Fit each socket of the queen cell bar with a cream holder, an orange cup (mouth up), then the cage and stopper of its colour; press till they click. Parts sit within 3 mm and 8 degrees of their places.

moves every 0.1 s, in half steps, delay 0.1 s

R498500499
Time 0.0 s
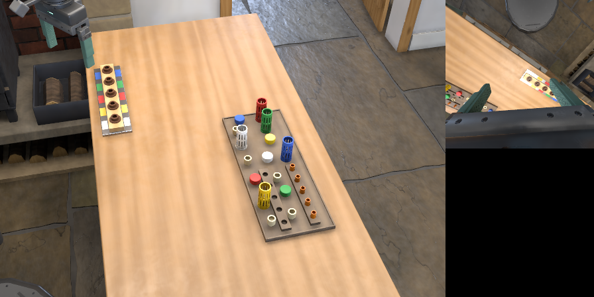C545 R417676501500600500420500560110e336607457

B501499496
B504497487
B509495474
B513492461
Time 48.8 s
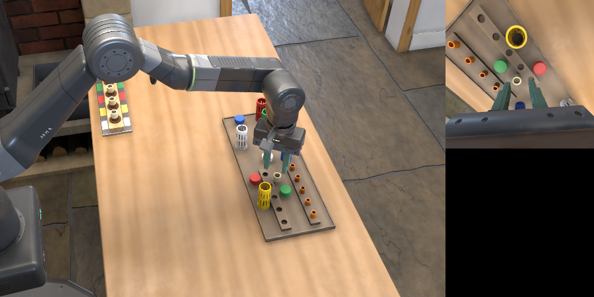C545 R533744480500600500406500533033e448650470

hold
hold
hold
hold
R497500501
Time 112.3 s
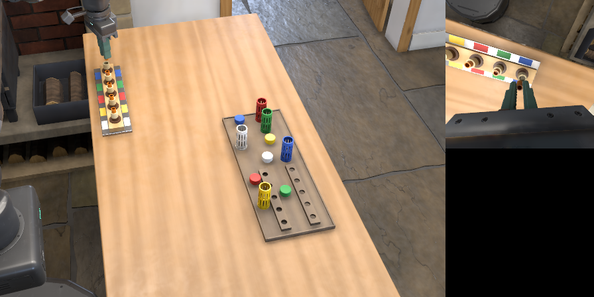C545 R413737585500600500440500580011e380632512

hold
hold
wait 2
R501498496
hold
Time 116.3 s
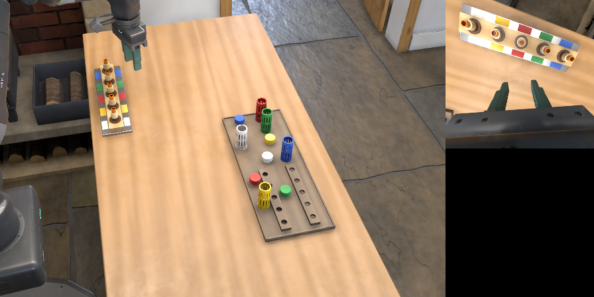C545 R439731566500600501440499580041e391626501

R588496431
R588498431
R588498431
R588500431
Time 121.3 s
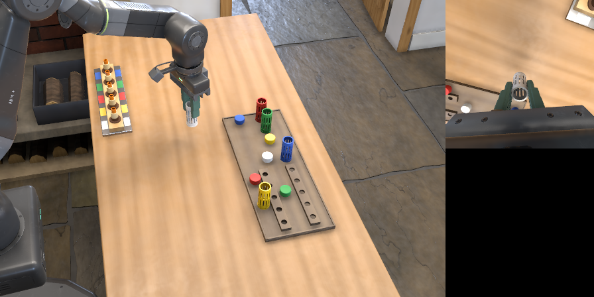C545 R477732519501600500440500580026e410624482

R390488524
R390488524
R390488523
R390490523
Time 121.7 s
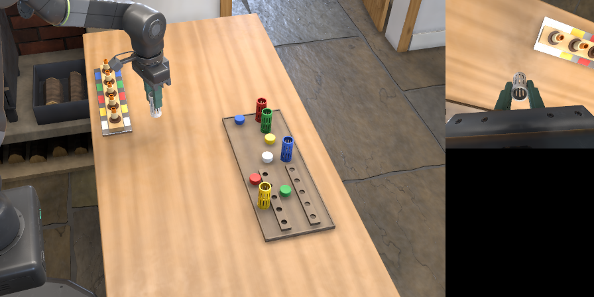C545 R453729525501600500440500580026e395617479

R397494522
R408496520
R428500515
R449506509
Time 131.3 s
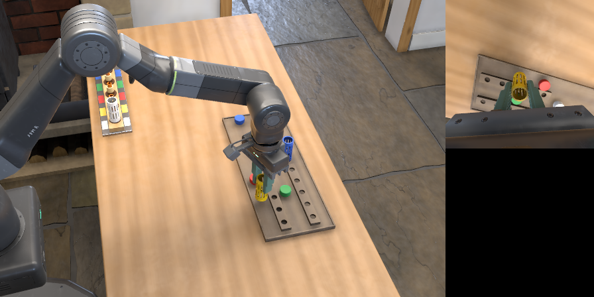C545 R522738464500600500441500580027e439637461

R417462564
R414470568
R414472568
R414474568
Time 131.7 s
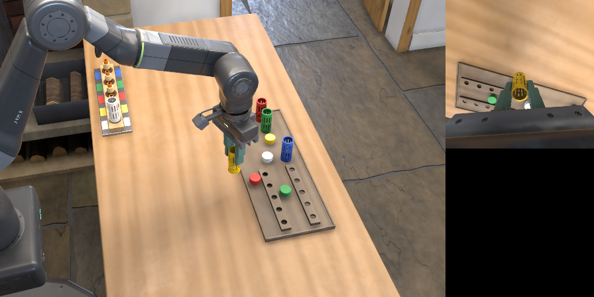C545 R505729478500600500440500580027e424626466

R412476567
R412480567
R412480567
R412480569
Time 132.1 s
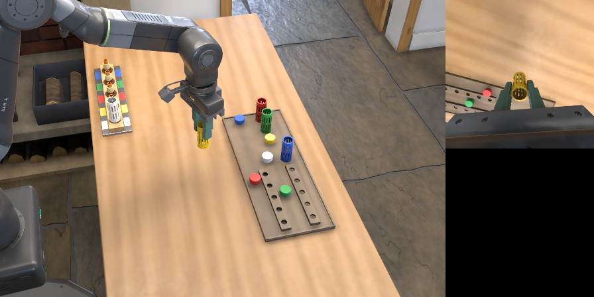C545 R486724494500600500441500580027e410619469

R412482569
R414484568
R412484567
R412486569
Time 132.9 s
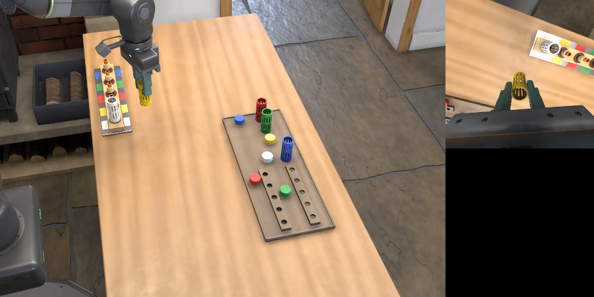C545 R448718525500600500440500580027e387613473

R414510568
R420524561
R432536552
R456542534
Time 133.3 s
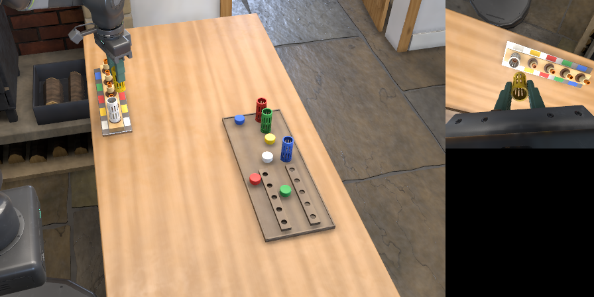C545 R430721540500600499441501580027e381613478

R478542516
R492526504
R498508499
hold
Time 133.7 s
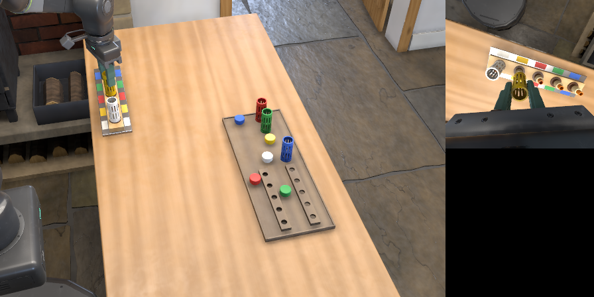C545 R423729545500600500440500580027e381615484

hold
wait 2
R502498494
hold
hold
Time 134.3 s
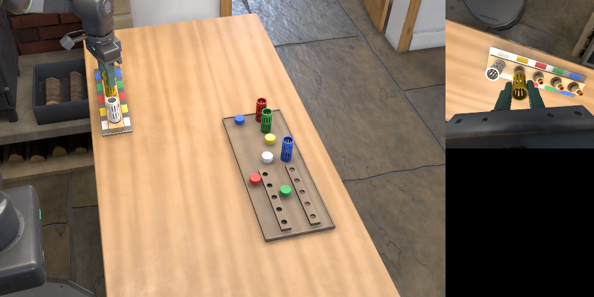C545 R423729545500600500440500580027e381615484

hold
R501514498
R501528498
R501530498
R499524497
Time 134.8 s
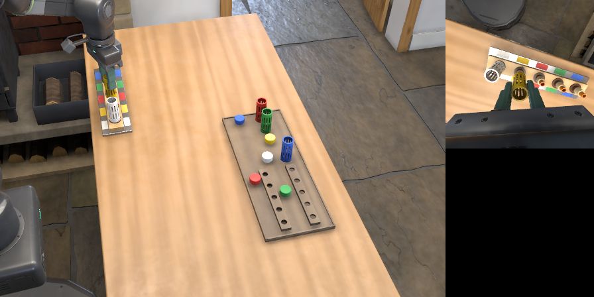C545 R423733545500600500440500580027e382616486

R499520497
R499516497
R501514498
R501512498
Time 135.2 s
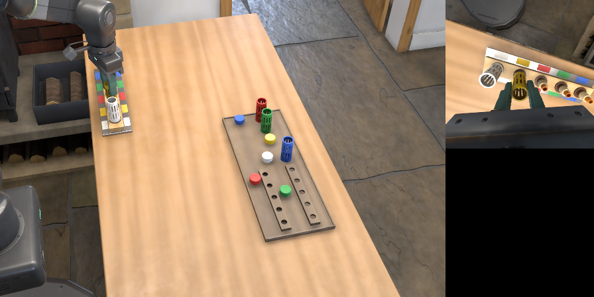C545 R423737545500600500440500580027e383618489

R501510498
R499510497
R501512498
R501516498
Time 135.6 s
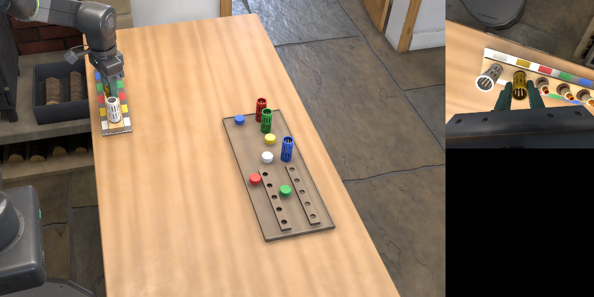C545 R423740545500600500440500580027e384618490

R501522498
R501528498
R501530498
hold
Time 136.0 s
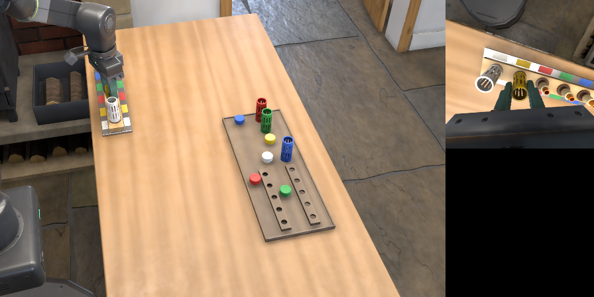C545 R423740545500600500440500580027e384619491

hold
hold
R501514498497500501514
R501504498
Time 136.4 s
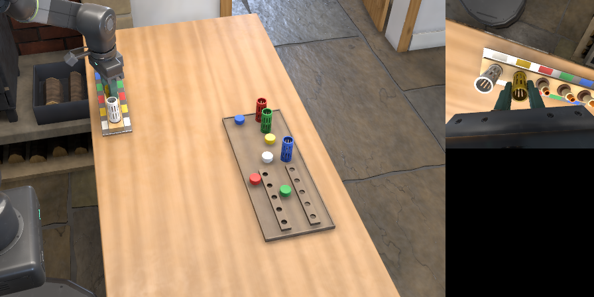C545 R423741545500600500440500580027e384619491

R501502498500500500500
hold
hold
hold
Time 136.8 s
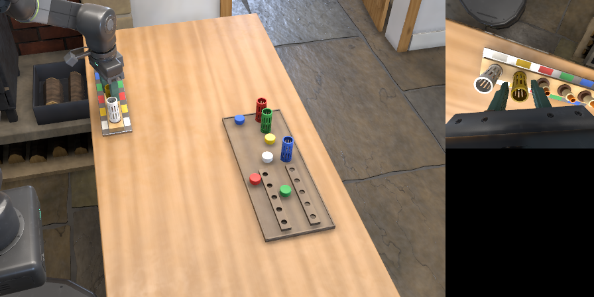C545 R423741545500600500440500580041e384619491

hold
hold
R499480497
R499456497
R504432495
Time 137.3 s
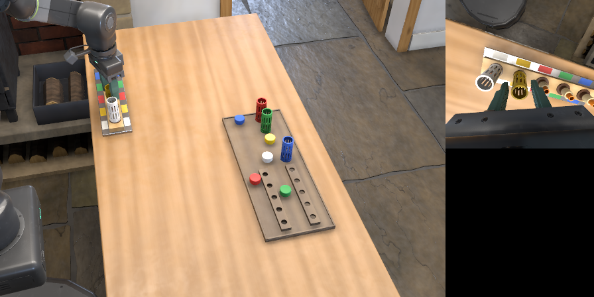C545 R423739545500600500440500580041e383618490

R515424492
R550442480
R585470468
R602490461
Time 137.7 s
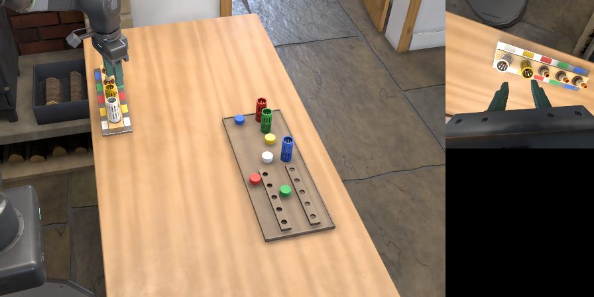C545 R431725542500600500440500580041e382615482

R605496459
R602500461
R602502461
R602504461
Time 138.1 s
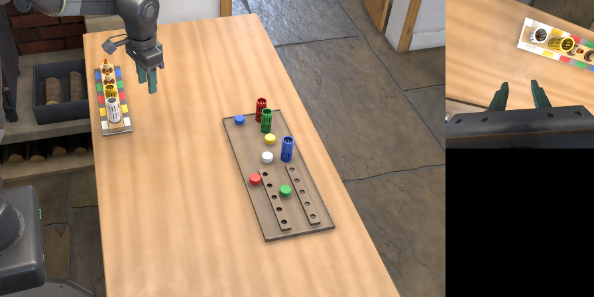C545 R454725534500600500440500580041e393617482

R602506461
R602506461
R602506461
R600506460
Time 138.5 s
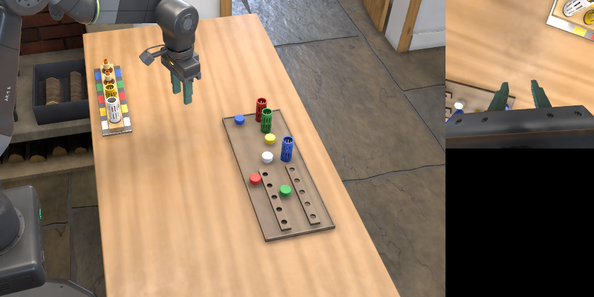C545 R477726525500600500440500580041e406622483

R602506461
R602506461
R600508460
R600508460
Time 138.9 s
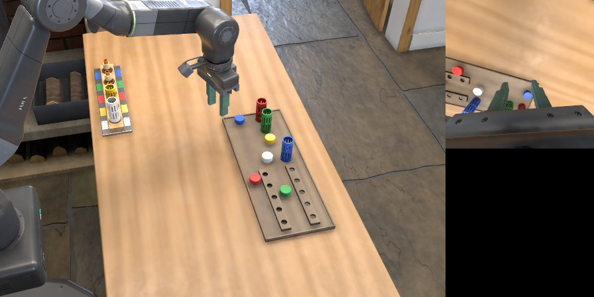C545 R500728516500600500440500580041e420630483

R602508461
R602510461
R600512462
R593512464
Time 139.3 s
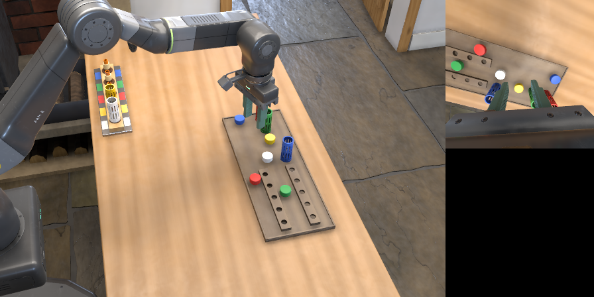C545 R522730507500600500440500580041e436642482

R583512467
R567512475
R546514481
R522508490
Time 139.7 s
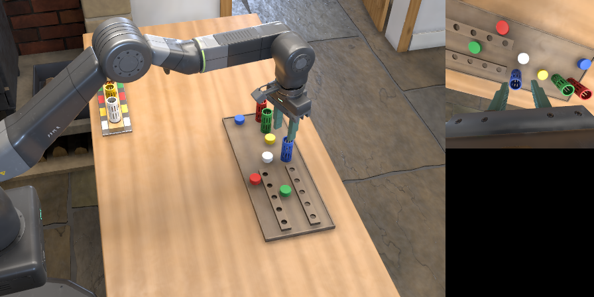C545 R539733501500600500440500580041e449657480

hold
hold
hold
hold
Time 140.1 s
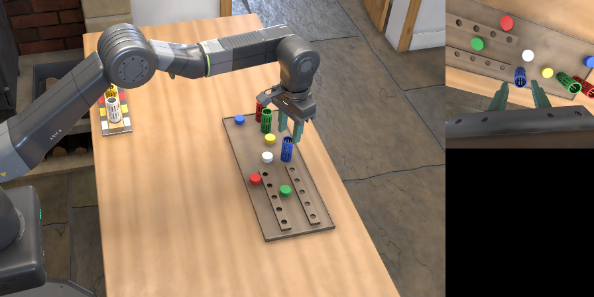C545 R541734500500600500440500580041e451661480

hold
hold
R497498501
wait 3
R498534499
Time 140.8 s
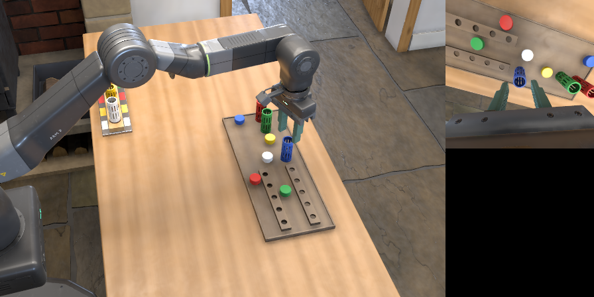C545 R541734500500600500440500580041e451661480

R496564499
R498554499
R498522499
hold
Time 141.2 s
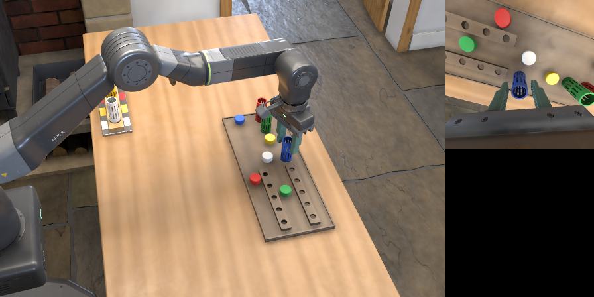C545 R541744500500600500440500580041e453663481

hold
hold
R498500499500500500460
hold
hold
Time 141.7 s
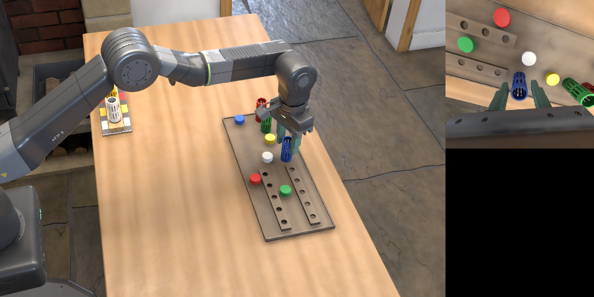C545 R541745500500600500440500580041e453664481

hold
hold
hold
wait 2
R496480501
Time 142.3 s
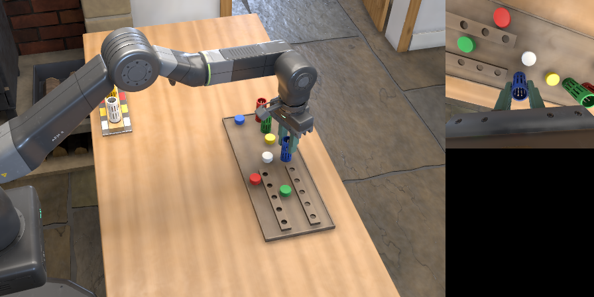C545 R541745500500600500440500580027e453664481

R488460505
R464454520
R441460536
R422464549
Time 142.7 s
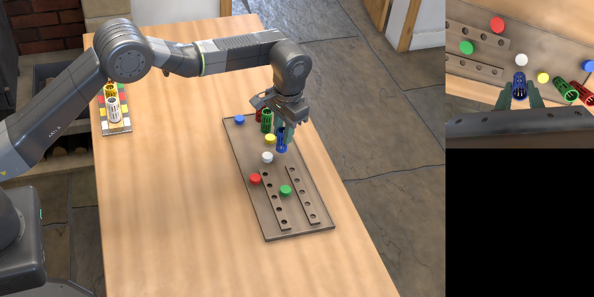C545 R536738504500600500441500580027e449658481

R414472555
R409478556
R409482556
R409484558
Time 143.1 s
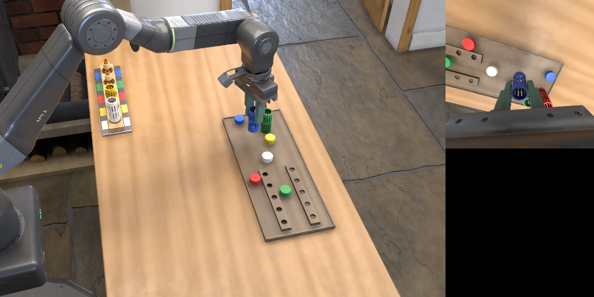C545 R517732516500600500440500580027e436645485

R411486558
R409488556
R409488556
R409490558
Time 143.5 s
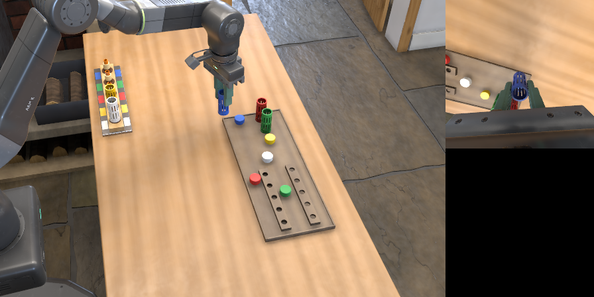C545 R498729529500600500440500580027e423636489

R409490558
R409492556
R409492556
R409492556
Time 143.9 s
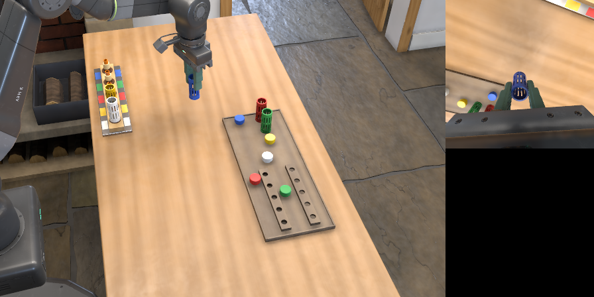C545 R478728542500600500440500580027e412630492

R409492556
R409494556
R409494556
R411492556
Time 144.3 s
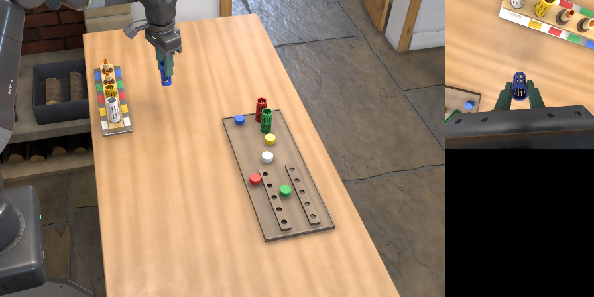C545 R458727556500600500440501580027e401627496

R411494556
R409496556
R408498555
R409498556
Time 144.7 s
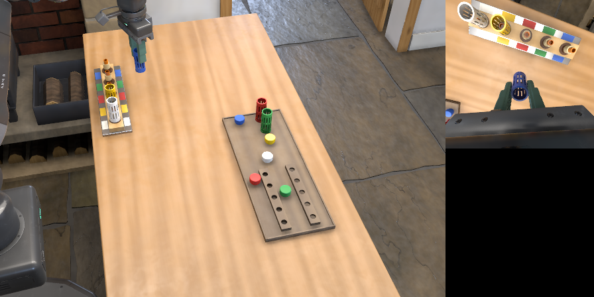C545 R439726569500600500440500580027e392626500

R412500554
R417504552
R423508545
R441512534
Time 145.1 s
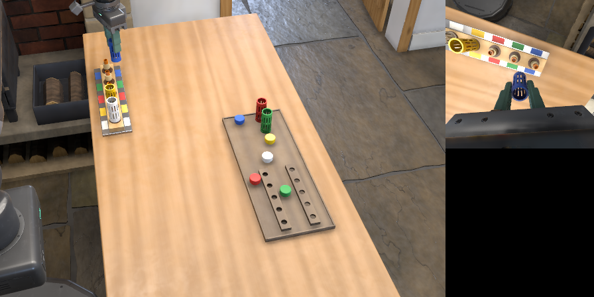C545 R420727581500600500440501580027e383628506

R459516523
R480510511
hold
hold
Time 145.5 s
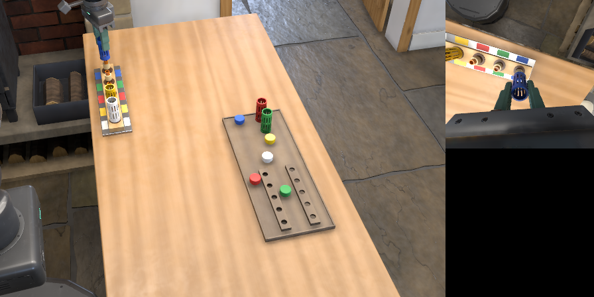C545 R413730586500600500440500580027e379630510

hold
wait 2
R501500496
hold
hold
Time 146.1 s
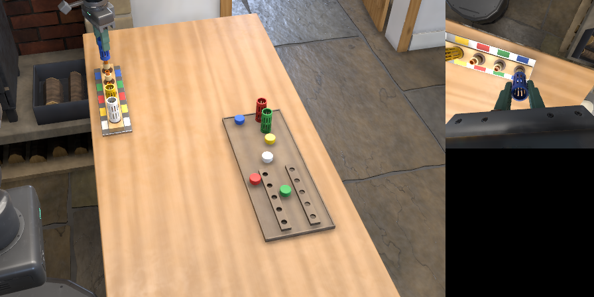C545 R413730586500600500440500580027e379630510

hold
R499512497
R499526497
R499530497
R501524498
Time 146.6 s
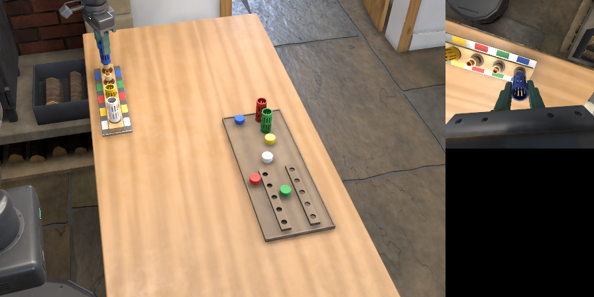C545 R413734586500600500440500580027e380631511

R501518498
R499516497
R499514497
R499512497
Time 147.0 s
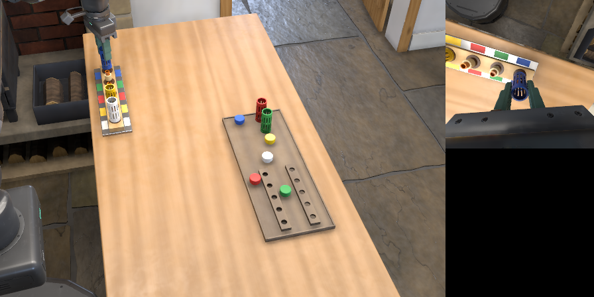C545 R413738586500600500440500580027e380632513

R501510498
R501510498
R501510498
R501516498
